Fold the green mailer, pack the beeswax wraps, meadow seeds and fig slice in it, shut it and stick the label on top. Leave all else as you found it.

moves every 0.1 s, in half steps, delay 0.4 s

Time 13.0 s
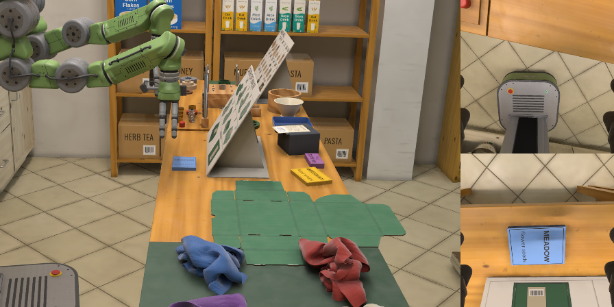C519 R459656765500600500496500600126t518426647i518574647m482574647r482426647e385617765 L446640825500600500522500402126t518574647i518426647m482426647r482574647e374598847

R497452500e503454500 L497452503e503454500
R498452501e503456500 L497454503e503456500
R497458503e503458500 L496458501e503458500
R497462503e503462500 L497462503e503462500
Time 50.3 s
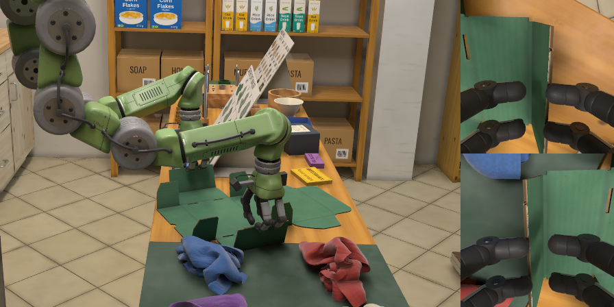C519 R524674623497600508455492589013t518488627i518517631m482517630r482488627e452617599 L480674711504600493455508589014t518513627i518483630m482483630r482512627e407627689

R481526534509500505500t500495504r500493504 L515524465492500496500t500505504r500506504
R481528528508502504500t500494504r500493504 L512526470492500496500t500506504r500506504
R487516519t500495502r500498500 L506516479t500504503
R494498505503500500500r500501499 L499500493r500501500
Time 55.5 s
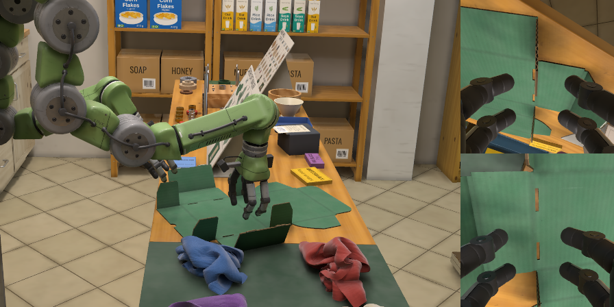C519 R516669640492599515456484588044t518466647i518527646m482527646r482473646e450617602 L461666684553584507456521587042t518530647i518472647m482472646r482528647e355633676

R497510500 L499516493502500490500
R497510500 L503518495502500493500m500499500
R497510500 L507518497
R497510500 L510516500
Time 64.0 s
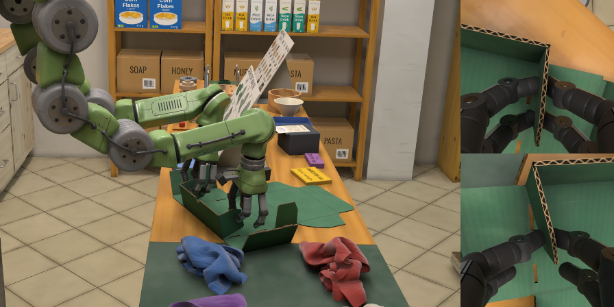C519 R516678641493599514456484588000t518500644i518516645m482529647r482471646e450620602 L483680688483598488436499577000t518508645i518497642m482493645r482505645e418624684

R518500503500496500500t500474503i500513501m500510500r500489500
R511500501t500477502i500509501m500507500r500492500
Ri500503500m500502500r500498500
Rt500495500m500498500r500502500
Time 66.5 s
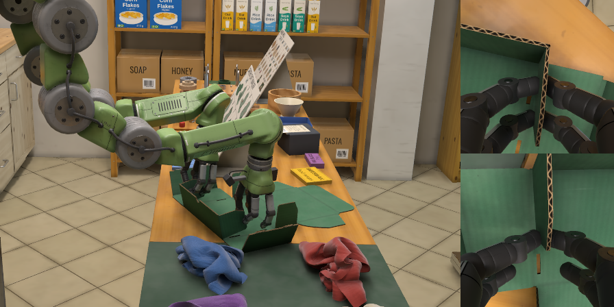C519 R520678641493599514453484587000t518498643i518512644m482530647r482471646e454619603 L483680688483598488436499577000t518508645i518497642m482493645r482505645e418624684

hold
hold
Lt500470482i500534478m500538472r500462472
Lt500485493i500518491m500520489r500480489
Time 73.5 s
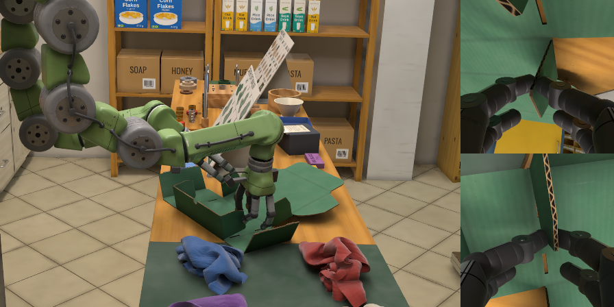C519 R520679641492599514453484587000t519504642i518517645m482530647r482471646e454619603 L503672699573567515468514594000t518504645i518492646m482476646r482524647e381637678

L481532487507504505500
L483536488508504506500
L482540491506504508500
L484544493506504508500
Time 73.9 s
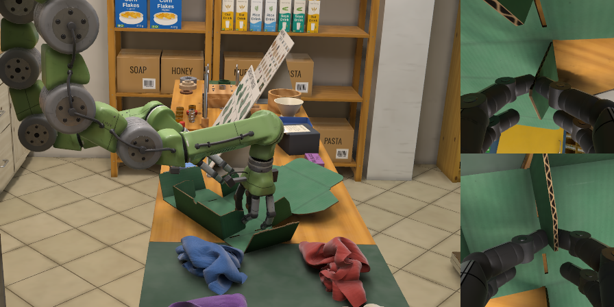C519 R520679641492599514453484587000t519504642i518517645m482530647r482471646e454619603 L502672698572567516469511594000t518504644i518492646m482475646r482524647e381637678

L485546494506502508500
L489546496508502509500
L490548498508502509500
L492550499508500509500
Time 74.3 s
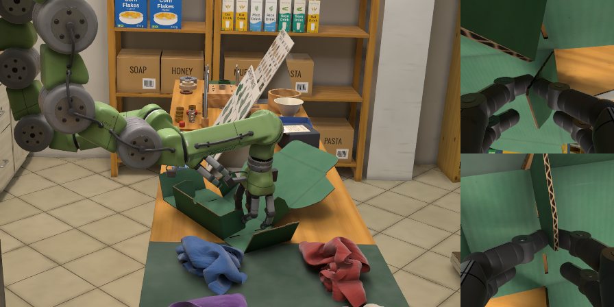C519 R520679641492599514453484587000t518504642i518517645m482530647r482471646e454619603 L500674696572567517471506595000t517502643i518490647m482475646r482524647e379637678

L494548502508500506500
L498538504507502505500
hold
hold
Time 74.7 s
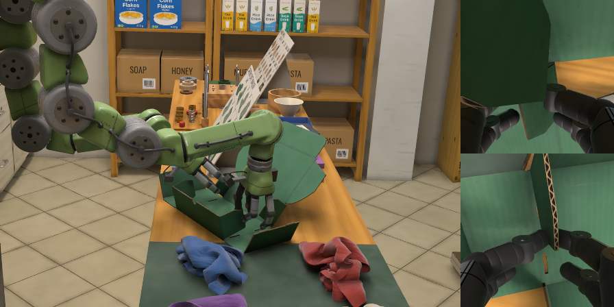C519 R520679641492599514453484587000t518504642i518517645m482530647r482471646e454619603 L499677694570568520471501596000t517497640i518486648m482475646r482524647e378637678

hold
Rt499498498m500492500r500510500
Rt499495498m500487499r500514498
Rt499494498m500484497r500515497
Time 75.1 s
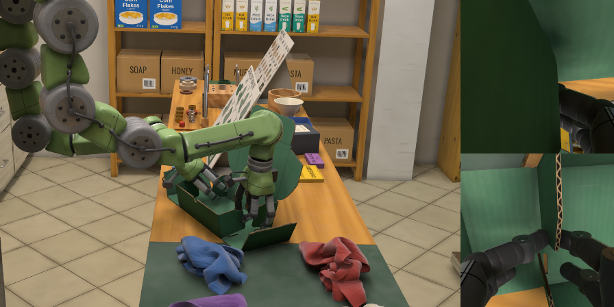C519 R520679641492599514453484587000t519504642i518517645m482530647r482471646e454619603 L498681694569569523471497596000t518497640i518486649m482475646r482524647e378637678

Rt500499498m500484496r500515496
Rt500505498m500485496r500514496 L500512500
Rt500507498i500491496m500487496r500513496
Rm500487495r500513495
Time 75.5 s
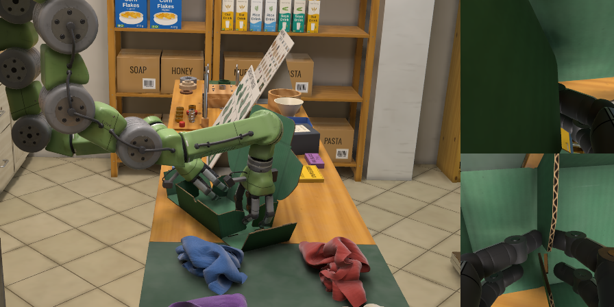C519 R520679641492599514453484587000t518497642i518511644m482521646r482481646e454619603 L498681694569569523471497596000t518497640i518486649m482475646r482524647e378637678

Rm500485493r500514494
hold
hold
Lt500490494i500528486
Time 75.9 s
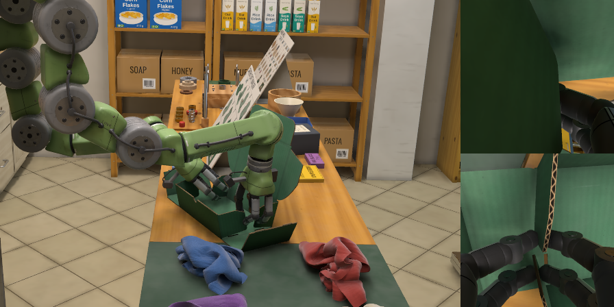C519 R520679641492599514453484587000t518495642i518510644m482508643r482493643e454619603 L498681694569569523471497596000t519497640i518486649m482475646r482524647e378637678

Lt500501500i500501500
Li500499500m500499500r500501500
L498512501500500503500t500502501i500499500m500498500r500502500
Lt500502500i500499499m500497500r500503500
Lt500503501i500497500m500496500r500504500
Lt500519504i500488499m500491500r500508500
L497502500t500526505i500484497m500491500
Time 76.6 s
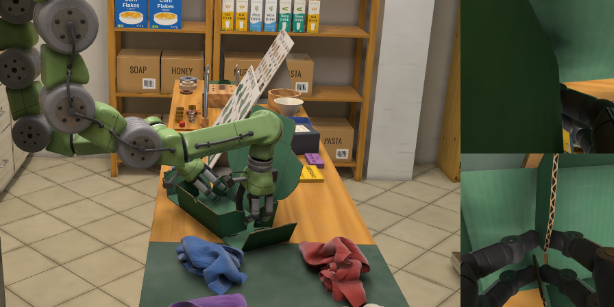C519 R520679641492599514453484587000t518496642i518510644m482508643r482493643e454619603 L498682694569569523472497596000t518498640i518485649m482475646r482524647e378637678

Lt500520504i500484497m500495500r500504499
Lt500510502i500488498m500499500r500500499
Li500496500m500502501r500497500
Li500503501m500504500r500496500
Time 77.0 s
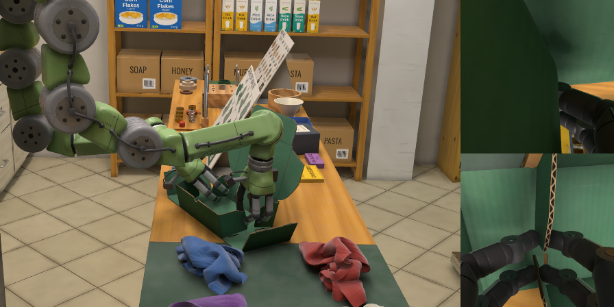C519 R520679641492599514453484587000t518496642i518510644m482508643r482493643e454619603 L498682694568569523471497596014t518510643i518481647m482468646r482531647e378637678

R497502503501500502500 Li500505501m500505500r500495500
R492502509503500503500 Lt500501501i500506501m500505500
R489502512505500503500 L487480497i500505501m500505500
R489504514507500505500 L470444491498500501500i500504501
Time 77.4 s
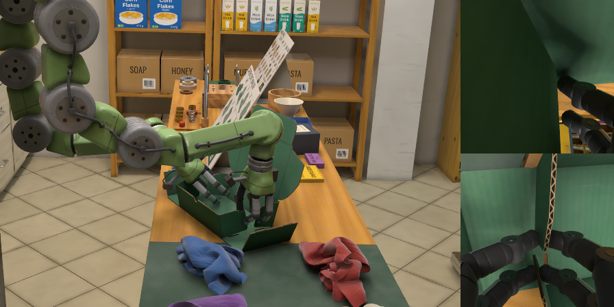C519 R520679641492599514453484587000t518496642i518510644m482508643r482493643e453619603 L498683694568570523471497596042t518525646i518468645m482466647r482532646e378637678

R487504516507500505500 L458420490492498509500i500501500
R487504516507500505500 L458422493478494523500
R489504512507500505500 L466438499467490535500
R495504507 L475456505462490542500i500499500
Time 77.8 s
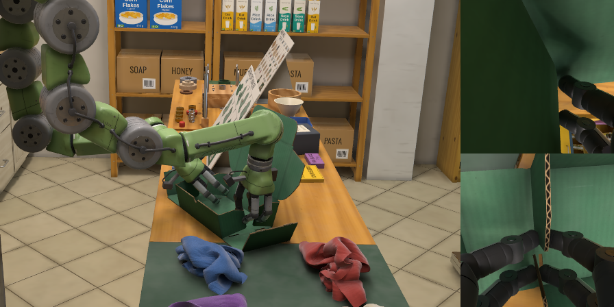C519 R519679643491598516453482586000t518496642i518510644m482508643r482494643e453619603 L497681694568570523472497596038t518526647i518473647m482471647r482527647e377637678

R497504503 L479468509460490543500
L480476511459490544500
L478480520457490543500
L475484533455490539500
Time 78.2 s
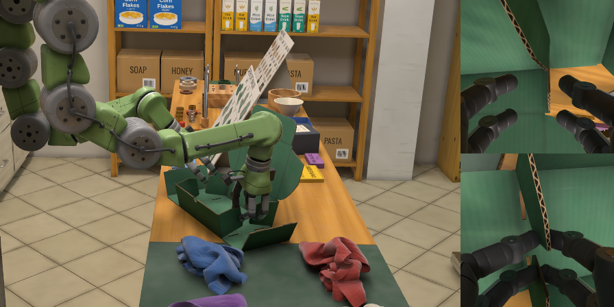C519 R517679646488597521453476585000t518496642i518510644m482508643r482494643e454619603 L488666693554583513467507594036t518526647i518474647m482473647r482527647e383635678

L467492555456492528500
L459504577462496510500
L455516593469500497500
L453522598477500491500
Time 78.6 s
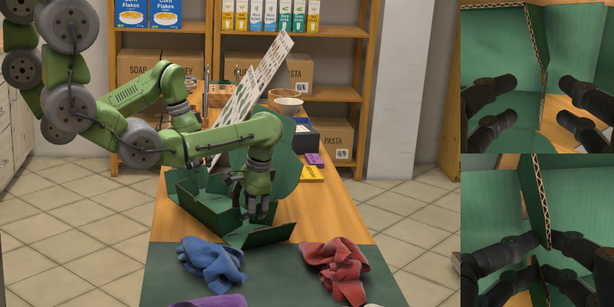C519 R517679646488597521453476585000t518496642i518510644m482508643r482494642e454619603 L484662695530595492457521588037t518526647i518474647m482473647r482527647e395632682

L463518579484500490500
L482510538
L494502508
hold
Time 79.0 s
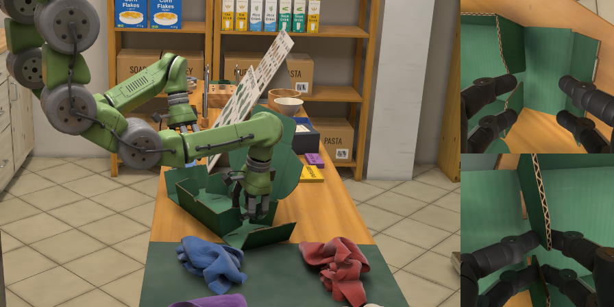C519 R517679646488597521453476585000t518496642i518510644m482508643r482494642e453619603 L476663709521592467452539578037t518526647i518474647m482473647r482527647e400629692

L500498497
hold
hold
L501500502
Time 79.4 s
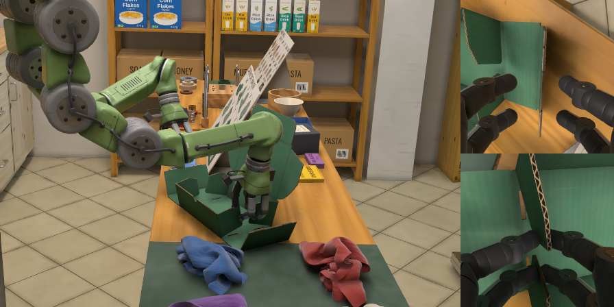C519 R517679646488597521453476585000t518496642i518510644m482508643r482494642e453619603 L471665719525588460454547575037t518526647i518474647m482473647r482527647e398629696

hold
hold
hold
L505518493
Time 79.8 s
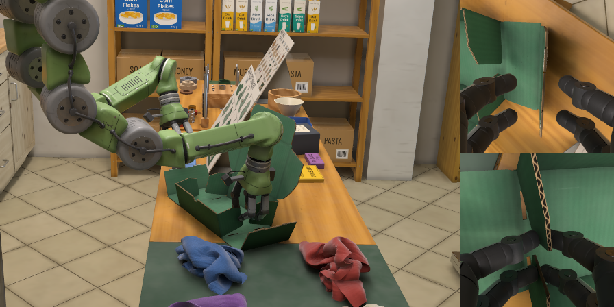C519 R517679646488597521453476585000t518496642i518510644m482508643r482494642e454619603 L471665719525588460454547575037t518526647i518474647m482473647r482527647e398629696

L508536488
L510544487
L510542487
L510542487500500500500
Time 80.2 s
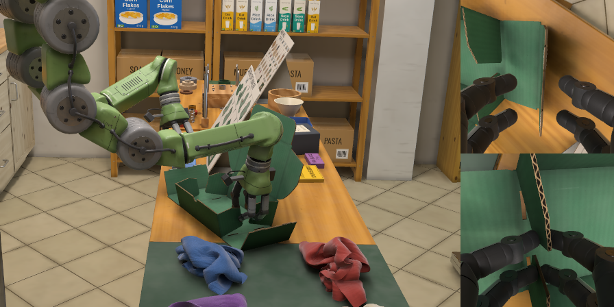C519 R517679646488597521453476585000t518496642i518510644m482508643r482494642e453619603 L472665719525588460454547575037t518526647i518474647m482473647r482527647e398629696

L510540487
L506526492
hold
hold
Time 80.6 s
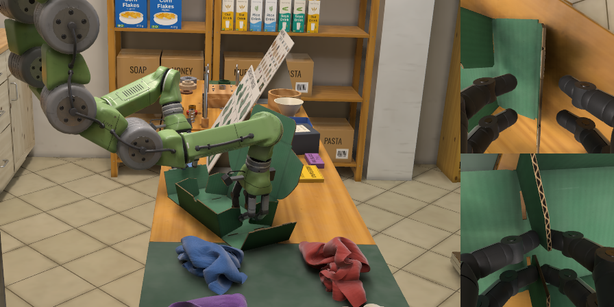C519 R517679646488597521453476585000t518496642i518510644m482508643r482494642e453619603 L474675716524588460454547575037t518526647i518474647m482473647r482527647e398631695

hold
hold
hold
L497498500
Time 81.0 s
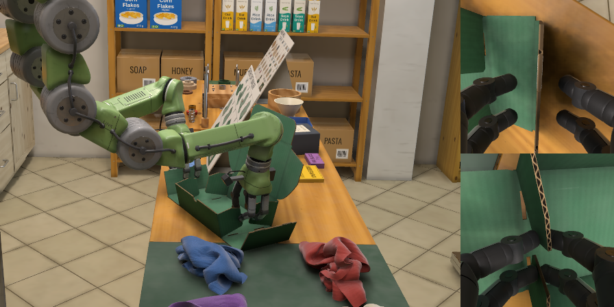C519 R517679646488597521453476585000t518496642i518510644m482508643r482494642e453619603 L476679715524588460454547576037t518526647i518474647m482473647r482527647e398631694

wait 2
L499500498
hold
Lt500496500i500503500m500503500r500497500
Lt500494500i500505500m500505500r500495500
Lt500494500i500505500m500505500r500495500
Lt500494500i500505500m500505500r500495500
Lt500494500i500505500m500505500r500495500
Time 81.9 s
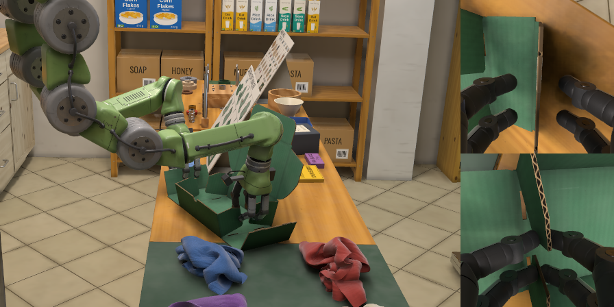C519 R517679646488597521453476585000t518496642i518510644m482508643r482494642e454619603 L475679715524588460454547575036t518526647i518474647m482474647r482526647e398631694

Lt500494500i500505500m500505500r500495500
Lt500494500i500505500m500505500r500495500
Lt500494500i500505500m500505500r500495500
Lt500494500i500505500m500505500r500495500
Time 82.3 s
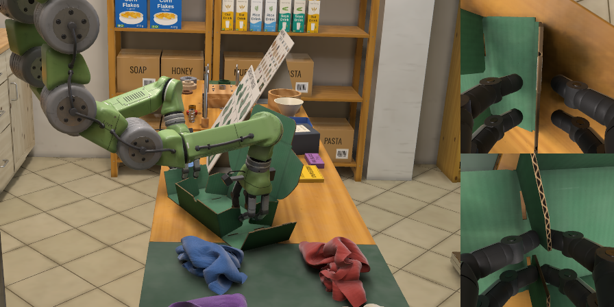C519 R517679646488597521453476585000t518496642i518510644m482508643r482494642e454619603 L475679715524588460454547575023t518518647i518480647m482479647r482521647e398631694

Lt500494500i500505500m500505500r500495500
Lt500494500i500505500m500505500r500495500
Lt500500499i500505500m500505500r500495500
Li500506500m500505500r500495500
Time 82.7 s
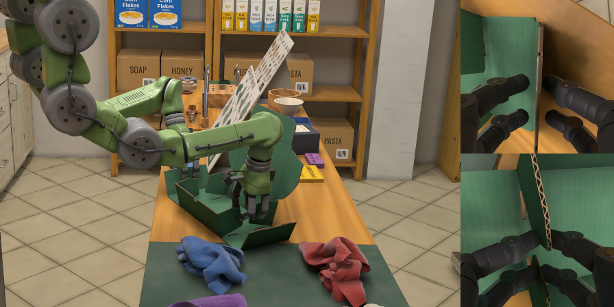C519 R517679646488597521453476585000t518496642i518510644m482508643r482494642e454619603 L475679715524588460454547575009t519511647i518486647m482485647r482515647e398631694

Lt500501499i500500499m500500499r500495500
Lt500498499i500502499m500502499r500499499
Lt500486494i500518491m500518491r500483491
Lt500476486i500534479m500534479r500468479
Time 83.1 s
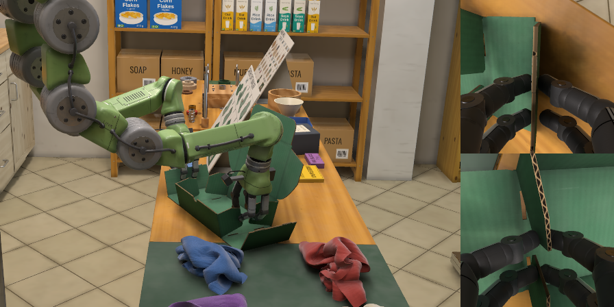C519 R517679646488597521453476585000t518496642i518510644m482508643r482494642e454619603 L475679715524588460454547575001t519509647i518491647m482491647r482509647e398631694

Lt500470480i500542468m500541469r500460469
L499496498501500502500i500540469r500461470
L502486493512500508500
L507476487524500514500r500462471
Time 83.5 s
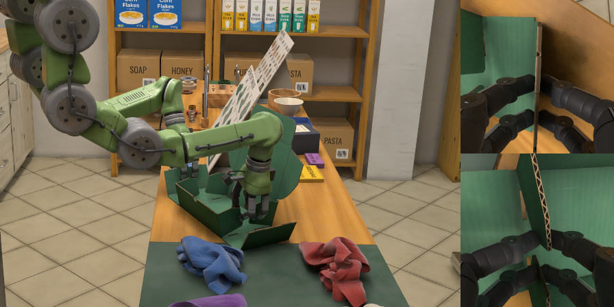C519 R517679646488597521453476585000t518496642i518510644m482508643r482494642e454619603 L475679715524588460454547575000t519507646i518493646m482493646r482506646e398631694

L510466481530500517500
L511462478530500517500
L514460476527500517500
L515462475523500515500
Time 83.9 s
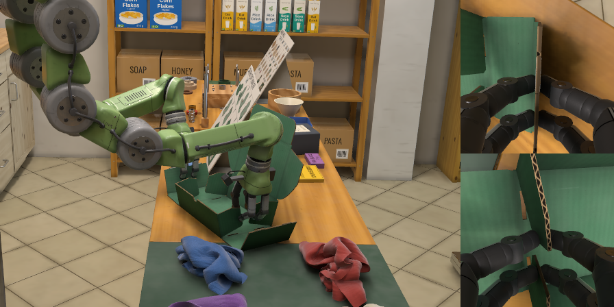C519 R517679646488597521453476585000t518496642i518510644m482508643r482494642e453619603 L476677714520593468452538579000t519506646i518494646m482493646r482506645e399631693

L517464470521500514500
L518466468520500512500
L521468465519500513500
L521472465517500512500
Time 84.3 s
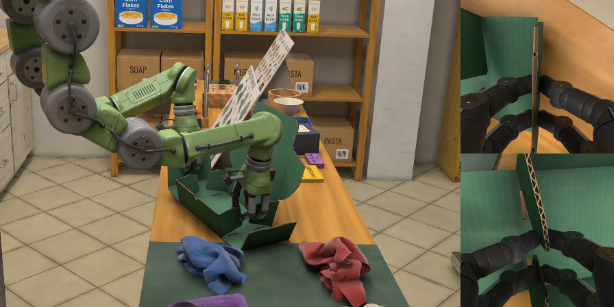C519 R517679646488597521453476585000t518496642i518510644m482508643r482494642e454619603 L478670710510598485449518584000t519506645i518494646m482493646r482505645e403629690

L521476462516500510500r500463472
L522478461516500510500
L522480461516500510500
L521484462515500509500
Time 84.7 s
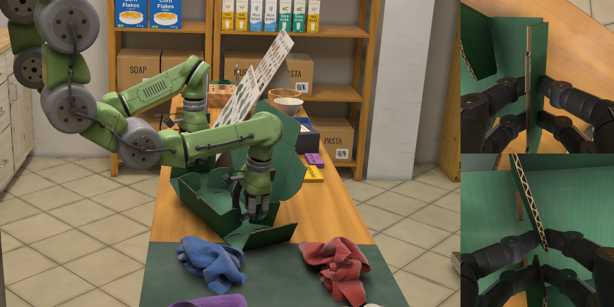C519 R517679646488597521453476585000t518496642i518510644m482508643r482494643e454619603 L481664705500600500448500585000t518505645i518493646m482493646r482505645e409625687

Re501502502 L513490474509500505500i500541468r500464473e520474486
hold
hold
hold
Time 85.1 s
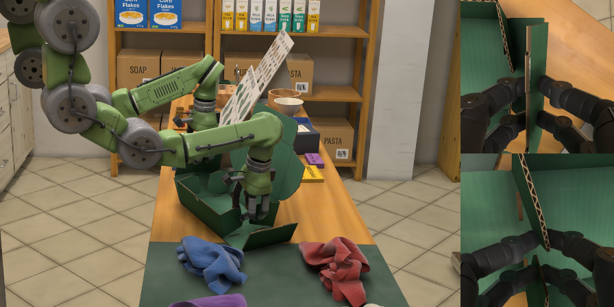C519 R517679646488597521453476585000t518496642i518510644m482508643r482494643e454619603 L486660698493599513449485585000t519505645i518493646m482493646r482505645e416620683

Lt500478487i500533478m500533479r500471482
Lt500492496i500513494m500512494r500489495
Lt500501500i500499500m500499500r500500501
Lt500501500r500501500
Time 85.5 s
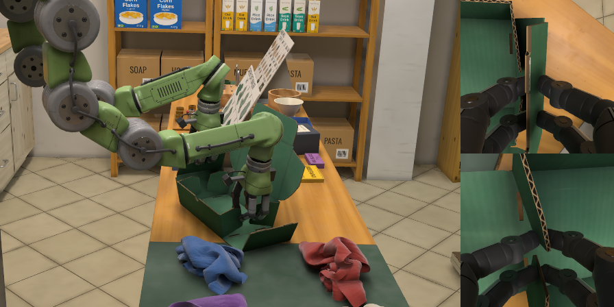C519 R517679646488597521453476585000t518496642i518510644m482508643r482494643e454619603 L487659695491598516449482584000t519505645i518493646m482493646r482505645e418617680

Lt500502499i500499499m500499499r500501499
Lt500502500i500499499m500499499r500502499
Lt500506500i500495499m500496499r500506500
Lt500512501i500488500m500489500r500513501
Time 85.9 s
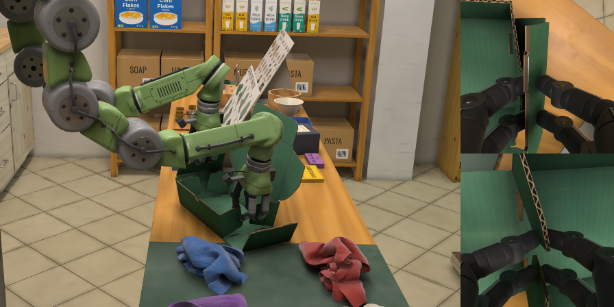C519 R517679646488597521453476585000t518496642i518510644m482508643r482494643e454619603 L487659696491598515449482584000t519507646i518491647m482491647r482506646e418617681

Lt500516501i500484501m500484501r500518501
Lt500518501i500482501m500482501r500519501
Lt500516500i500483500m500483500r500517500
Li500489500
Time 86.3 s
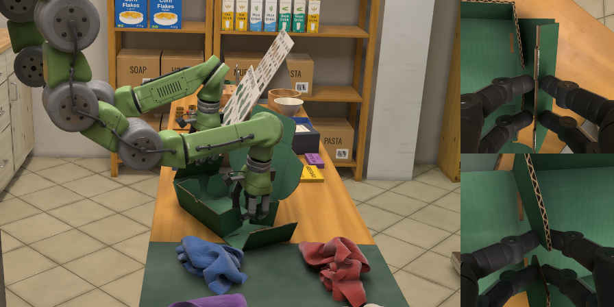C519 R517679646488597521453476585000t518496642i518510644m482508644r482494643e454619603 L487659696491598515449482584009t518512646i518488646m482488646r482511645e418617681

Lm500494500
Lr500502500
hold
hold
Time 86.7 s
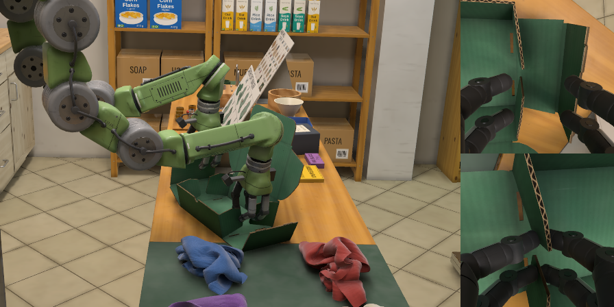C519 R517679646488597521453476585000t518496642i518510644m482508644r482494643e454619603 L487659695491598515449482584053t518535646i518466647m482466646r482534646e418617681

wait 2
L497500503497500500500
L491496518489500493500
L487494534479500486500
L481492546473500483500
L480494552470498483500
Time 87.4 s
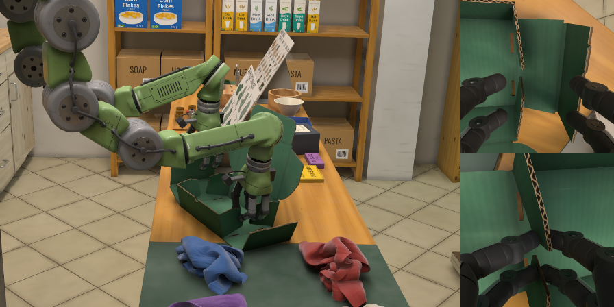C519 R517679646488597521453476585000t518496642i518510644m482508644r482494643e454619603 L487659696491599515449483584056t518536646i518464647m482464647r482536646e418617681

L480494555470500483500
L478498559472500481500
L475504564472500481500
L472512567470500483500
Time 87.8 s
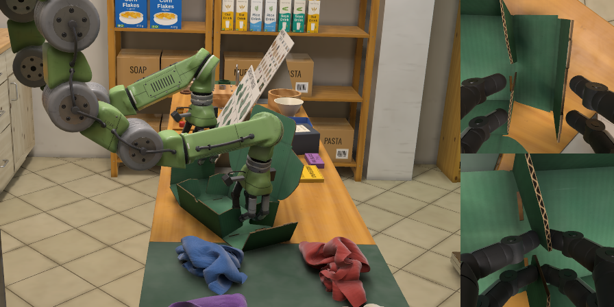C519 R517679646488597521453476585000t518496642i518510644m482508644r482494643e454619603 L485658702500600500448500585056t518536646i518464647m482464647r482536646e414620685

L471520565473500483500
L473532558476500483500
L477546542484500490500
L485554523493498495500
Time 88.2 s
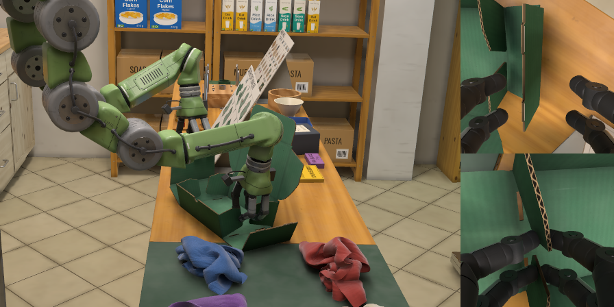C519 R517679646488597521453476585000t518496642i518510644m482508644r482494643e454619603 L481659714513597479450525583056t518536646i518464647m482464647r482536646e408623693

L499550496499498498500
L513534474
L521510462
L526492459
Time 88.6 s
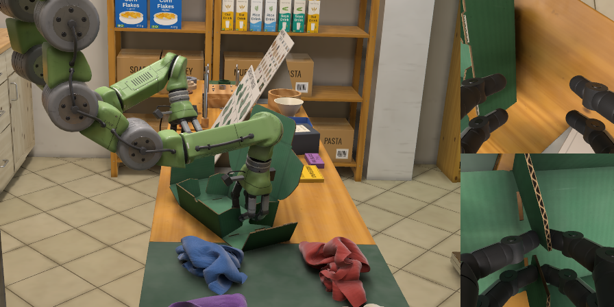C519 R517679646488597521453476585000t518496642i518510644m482508644r482494643e453619603 L476668725522591464453542577056t518536646i518464647m482464647r482536646e403625700

L526482456
L526482456
L526486456i500499500
L527490454
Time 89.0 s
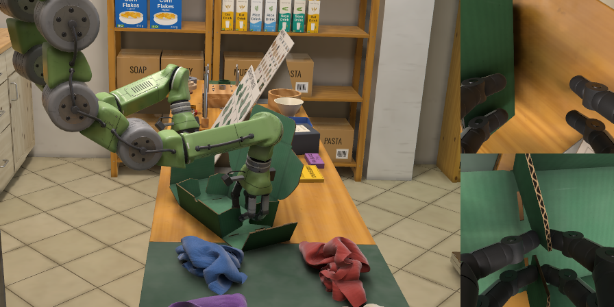C519 R517679646488597521453476585000t518496642i518510644m482508644r482494643e453619603 L479672720522591464452542577056t518536646i518464647m482464647r482536646e403627698

L528494452
L526498453i500498500
L523502458
L519504466i500498500
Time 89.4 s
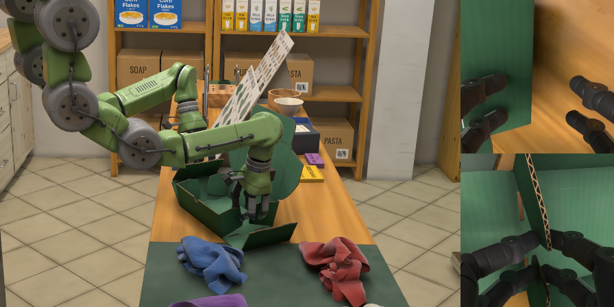C519 R517679646488597521453476585000t518496642i518510644m482508644r482494643e454619603 L485669711522591464452542577056t518536646i518465647m482464647r482536646e405626695

L511502478i500498500
hold
L499500498
Li500501500
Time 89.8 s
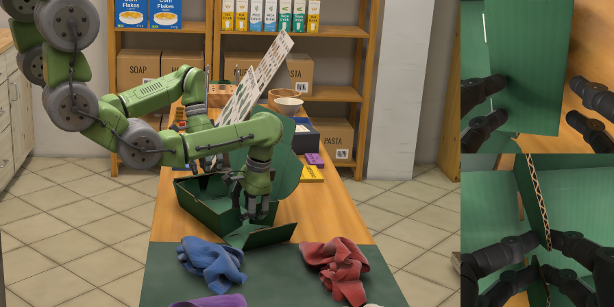C519 R517679646488597521453476585000t518496642i518510644m482508644r482494643e454619603 L491669701522591464452542577056t518536646i518464647m482464647r482536646e407626693

Li500503500m500503500r500497500
L502500493496502501500i500508500m500505500r500492500
L509500485493502501500i500510500r500494500
L512500480494502499500i500505500m500505500r500501500
L512500480496502498500t500501500i500505500m500505500
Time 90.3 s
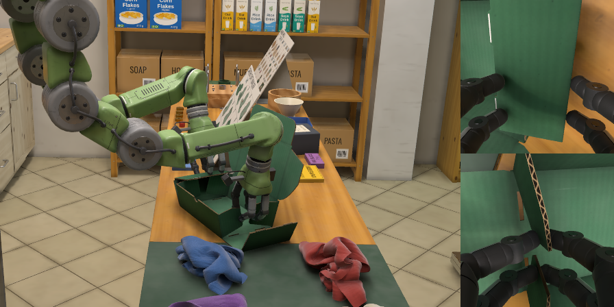C519 R517679646488597521453476585000t518496642i518510644m482508644r482494643e454619603 L492669700522591464452542577058t518537646i518463647m482464647r482537646e408626692

L509504482500500500500i500503500m500505500
L507506484503500500500t500493499i500509498m500509498r500488498
L506512485508500504500t500479495i500526490m500526491r500469491
L504518489511500504500t500468490i500540480m500539481r500455482
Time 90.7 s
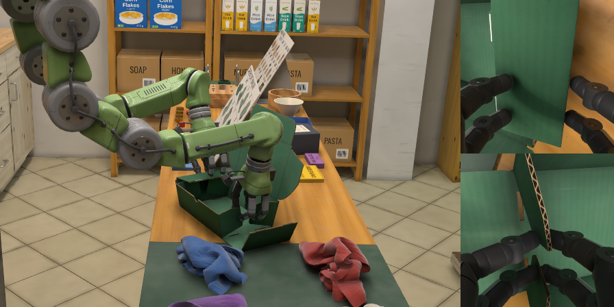C519 R517679646488597521453476585000t518496642i518510644m482508644r482494643e454619603 L494669697522589461453545576050t518537646i518471647m482469647r482535647e410626692

L502522493512498506500t500473490i500538480m500537481r500459481
L499530496515498509500t500485495i500525489m500524490r500472489
L497540497515500509500t500495498i500512497m500509498r500483494
L496550498515500509500t500501501i500504501m500500503r500492498
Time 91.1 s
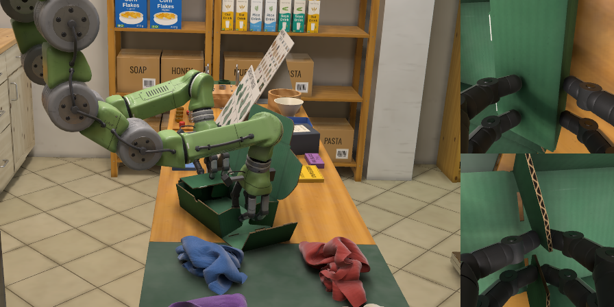C519 R517679646487597521453476585000t518497642i518511644m482508644r482493643e454619603 L496670694521591463453542578029t518526644i518481643m482480644r482526644e411626691

L496560501514500511500t500506502i500497504m500493505r500499500
L496566501513500513500t500509503i500492506m500489507r500505502
L494568502510500510500t500508502m500489507
L494566502t500500501i500487509m500485509r500505502
